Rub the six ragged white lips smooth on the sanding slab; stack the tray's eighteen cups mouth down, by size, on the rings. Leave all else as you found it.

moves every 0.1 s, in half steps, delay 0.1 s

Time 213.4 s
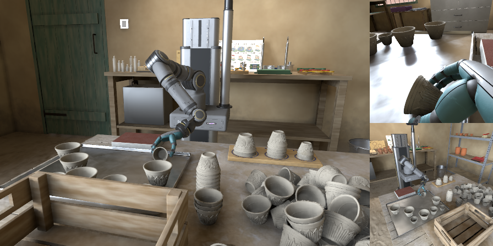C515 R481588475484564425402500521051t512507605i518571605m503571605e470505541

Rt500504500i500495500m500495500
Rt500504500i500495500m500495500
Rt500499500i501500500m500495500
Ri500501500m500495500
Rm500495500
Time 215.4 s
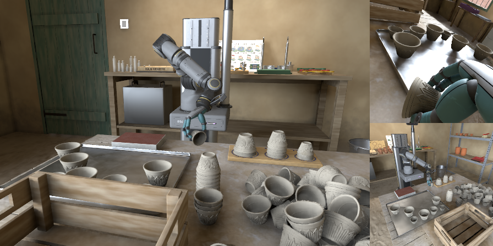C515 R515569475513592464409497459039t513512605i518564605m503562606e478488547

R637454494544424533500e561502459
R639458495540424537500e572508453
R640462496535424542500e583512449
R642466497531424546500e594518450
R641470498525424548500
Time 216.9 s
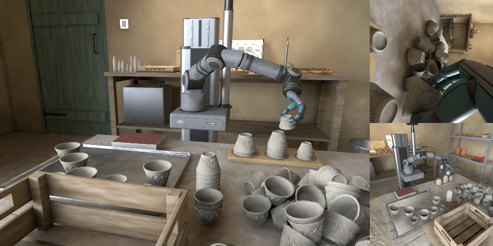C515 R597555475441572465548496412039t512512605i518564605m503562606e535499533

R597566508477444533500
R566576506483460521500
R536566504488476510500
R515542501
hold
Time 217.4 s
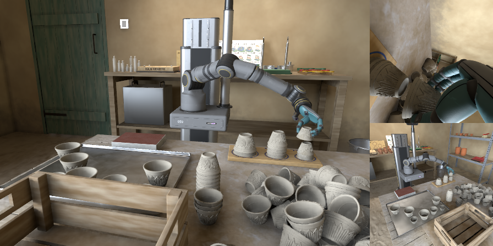C515 R614567476444555438573497432039t512512605i518564605m503562606e548509535

hold
hold
hold
R502524496
R505548494
R505560494
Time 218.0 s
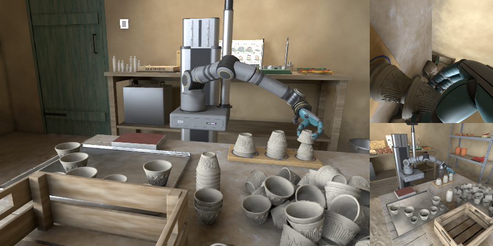C515 R614570475445555437574497433039t512512605i518564605m503562606e548510535

R502552496
R500532500
hold
hold
hold
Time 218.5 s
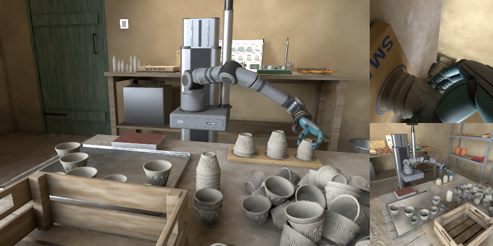C515 R615578475445555437574496433039t511512605i518564605m503562606e551516536

R498502499502500501500t502514498i500492499
Rt501506500i500496500m501498500
Rt500499500i500501500m500501500
R497496501503502499500t500499500i500501500
R491474505504506496500t500499500i500502500m500502500
R482444505510514489500t500498500i500502500m500502500
R453414497518530478500t500497500i500504500m500505500e454448484
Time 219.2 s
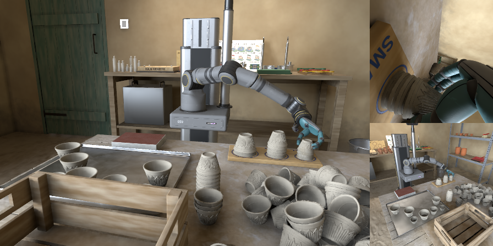C515 R615577475445556438573497432043t511510605i517566605m503563606e551516536

R422396486528546467500t501492500i500509500m500512500
R391392473531558455500t501488500i500513500m500516500
R374396467532564449500t501485499i500516499m501518499
R363402461528566443500
R358410459523568440500
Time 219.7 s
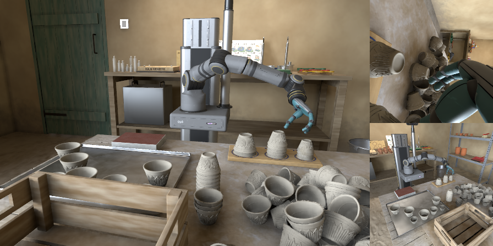C515 R600560473446577465550496413071t512497605i518581605m503580606e537503532

R354418457518568437500i500502500e372450497
R351426458512568435500m500501500e369456507
R349434459506568434500e367464517
R346444460501570434500e370468529
R345456461492570434500e371474539
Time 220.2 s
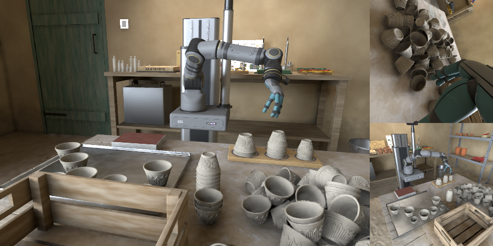C515 R572544465476597495503496400081t512491604i518587605m504587605e511492532

R345466461487570436500
R344480463480570437500
R343490465473570438500
R344504468467570439500e401496565
R346514469461570443500e414502562
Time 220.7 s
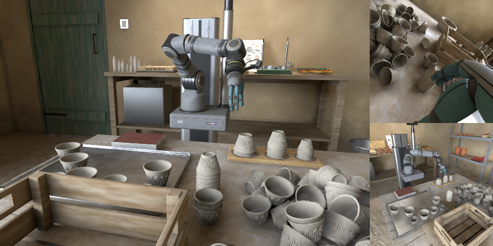C515 R543538457519597487454497411081t512491604i518587605m504587605e487488541

R348528470457570447500e427508553
R350538469451570454500e439516541
R354550470447568458500e447530525
R359560470443568463500e450550507
R363572470440566468500e455572487
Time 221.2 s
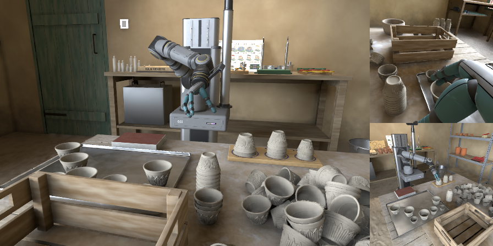C515 R516542450535580451420498440081t512491604i518587605m504587605e471490551

R370584469439564474500e462592468
R380604472442560482500e474612454
R397618474447552490500e486624446
R428620482461538494500
R456608490475524497500
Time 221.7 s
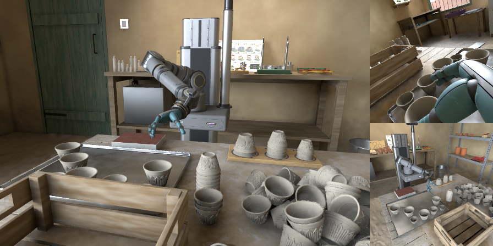C515 R486559442514543411401500485081t512491604i518587605m504587605e464508546

R479572497
R492538498
R497512501497502501500
R500504500
hold
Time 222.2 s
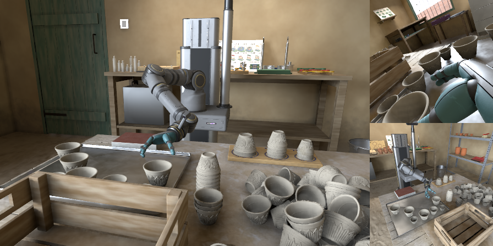C515 R481573440505533406400500495081t512491604i518587605m504587605e465520541

hold
R501524485
R502550470
R502564454
R504562446
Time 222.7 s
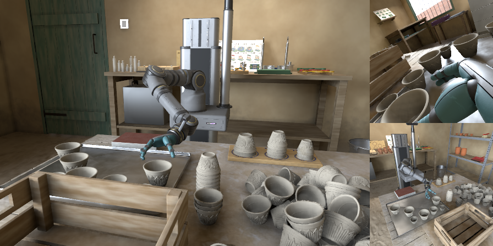C515 R481576438504533406400500495081t512491604i518587605m504587605e467523539

R504548446
R503534453
R503520468
hold
hold
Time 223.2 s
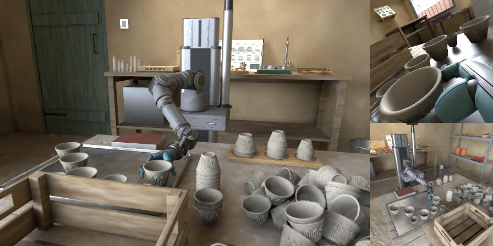C515 R481586429504533406400500495081t512491604i518587605m504587605e474531533

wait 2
Rt500506501i500496501m500497501
Rt500508501i500493501m500494501
Ri500494500m500495500
Rt500504500i500496500m500496500
Rt500503500i500497500m500496500
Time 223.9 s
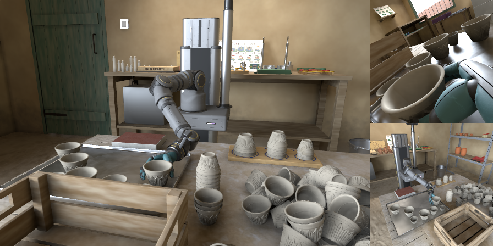C515 R482586428505533406400500495071t512498605i517580606m504582606e475532532

Rt500504500i500496500m500495500
Rt500504500
Rt500499500i500502500m500495500
Rm500495500
Rm500495500
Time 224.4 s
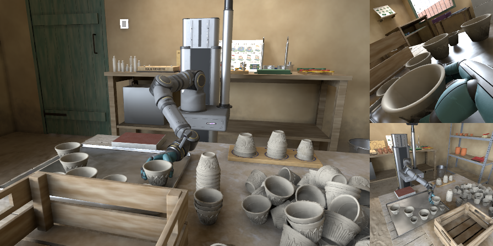C515 R482586428505533406400500495064t512501605i517579605m504576605e475532532

Rt501501500m500500499
Rt501507501i500496501m500499500
Rt501513501i500492501m500498500
Rt501514501i500491501m500495500
R499496502502500501500t500513500
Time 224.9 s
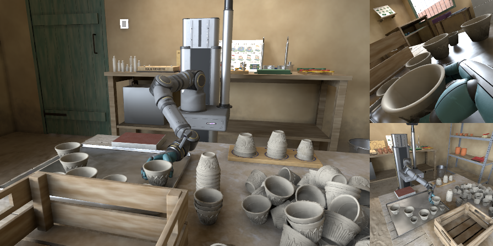C515 R482587428505533406400500495062t512502605i517578606m504574605e475532532

R496480513511500501500
R489464530524500501500m500495499
R482458558546500502500e454426540
R476464584565500503500t502512500e454408549
R472474602579500503500e460404554
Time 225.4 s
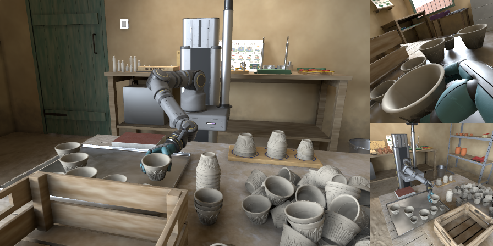C515 R480582433504546412400500495061t512503605i517578606m503574605e471525535

R471480613588500503500e473406549
R470486615592500503500e482422545
R472488616592500503500
R473492614592498503500
R473494609589498501500
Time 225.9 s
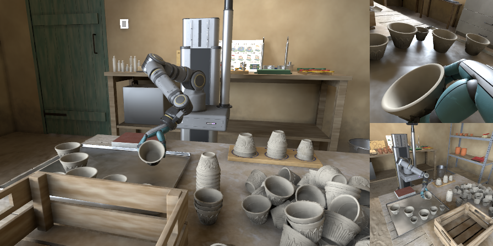C515 R474580457502588452400499496061t513503605i517578606m503574605e465509544

R475500597580500501500
R478506581568500502500
R484514559550500502500
R489520539533500501500t500512500
R494516521518500500500
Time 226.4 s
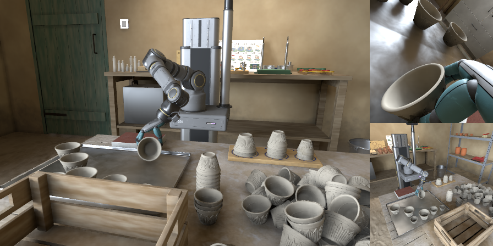C515 R469582475500600498400500495061t513503605i517578606m504574605e466503546

hold
hold
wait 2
R500500500t500506500i500496500m500498500
Rt500499500i500499500m500499500
Ri500501500m500501500
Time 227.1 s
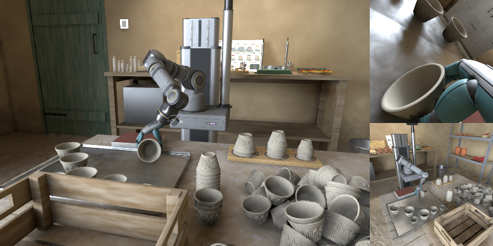C515 R469584477500600504400500495061t513502605i517578606m504574605e466504545

R500498500496500500500t500499500i500502500m500502500
R499498502480500499500t500499500i500503500m500503500e485494522
R498498504461500498500t500498500i500503500m500503500
R496500507436500498500t500493500i500507499m500511500
R497502510417500497500e457486574
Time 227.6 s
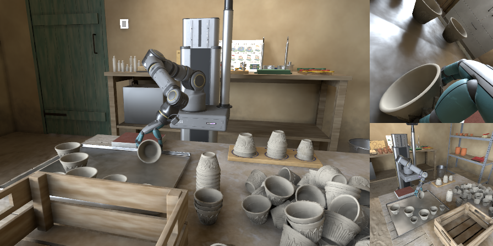C515 R469584477500600495400500495067t512499605i518581606m503576605e465504548

R499508511406500496500i500503500e455500574
R504510511402500494500t500498500e453522564
R505510509411500494500e459538547
R506508505425498494500
R505506503451498496500
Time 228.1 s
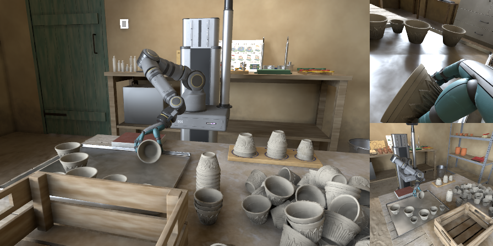C515 R468585477502580440400499496081t512492604i518585606m503586605e456504561

hold
R502500501489500499500
hold
hold
hold
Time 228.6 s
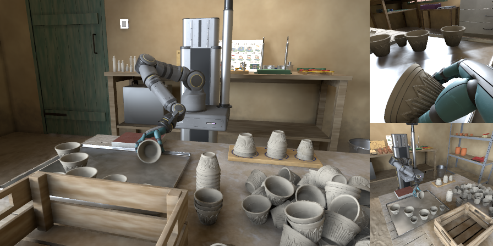C515 R469585477504565424400500495081t512492604i518585606m503586605e453509563

Rt500504501i500498500m500495500
Ri500498500
Rt500504500i500499499m500495500
Rt500503500i500505499m500495500
Ri500507498m500495500
Rt500502499m500495500
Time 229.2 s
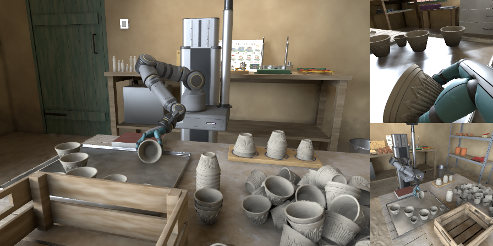C515 R469585477503564424400500495070t512498605i517580607m504580605e453509563

Rt500503500m500495500
Rt500504500m500495500
Rt500505500m500495500
Rt500503500i500501500m500499500
Rt500508501i500497501m500498500
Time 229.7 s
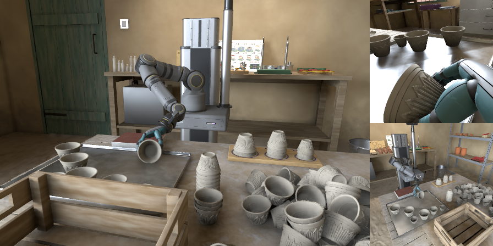C515 R469585477503564424400500495067t512500605i517585606m504575605e453509563

Rt500513501i500493502m500496500
R507486499504496500500t500513501
R522464500515488501500t500511500i500495501m500493499
R547442501530474503500m500492499
R577432502547460510500e544404510
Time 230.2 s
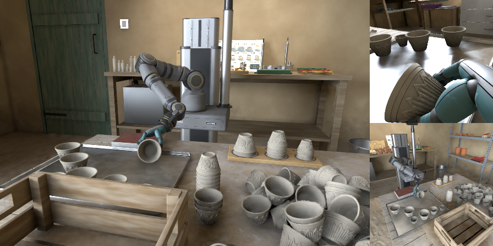C515 R470583477505566425400500493062t512504605i517581607m503576606e454507563

R604430502561446517500t500511500e559398502
R623434503567438522500e568408489
R632440503569434527500e573424474
R635446502568432534500e572444458
R637452503565430541500e573464442
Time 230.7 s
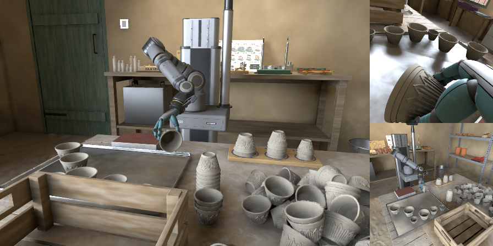C515 R489571479515590460409498460062t512503605i517580607m503575605e465489563

R638456506561430548500e575480430
R640462506557430552500
R640466506551432559500
R640472509545432562500
R640478511538432568500
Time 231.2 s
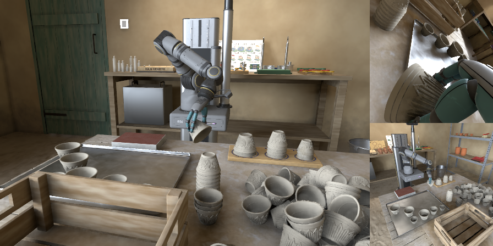C515 R516563481491600503439497421062t512503605i517580607m503575605e481484549

R641482512533430570500e626526426
R642486514526430573500e632534436
R641492516517432573500
R636498518510432574500
R621506517503440566500
